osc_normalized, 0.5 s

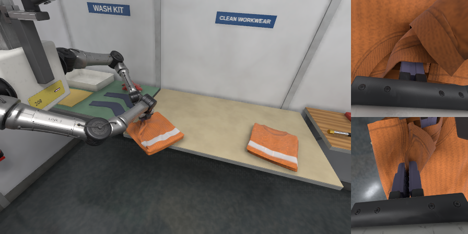R 454 225 925, -32 34 -89, 73 68 0, 5. L 434 310 843, 40 -42 -82, -73 -69 0, 0. Base. Camera 703 -648 1555, -4 82 -57, 100 8 5

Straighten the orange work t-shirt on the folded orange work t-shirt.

[0.000, 0.000, 0.000, 0.000, 0.000, 0.000, 1.00, -0.029, -0.031, 0.001, 0.000, 0.000, 0.000, 1.00, 0.000, 0.000, 0.000]
